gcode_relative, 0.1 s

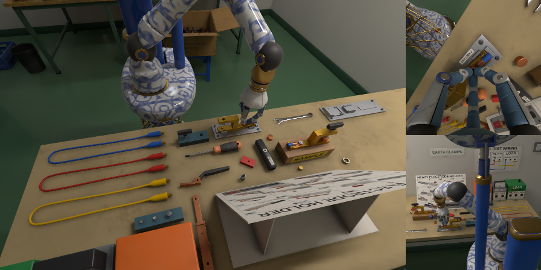R 361 340 49, 0 -8 -100, 98 20 -1, 5, tips 0 -10 147, 10 5 148, -8 5 147. Base. Camera 812 68 583, -61 14 -78, 22 98 1

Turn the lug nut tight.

G91 G1 X-0.4 Y0.5 Z-1.5 A0.1 B1.0 C12.8 S4.4
M100 (thumb) 0.0 1.4 -0.2
M100 (index) -2.4 -0.7 -1.9
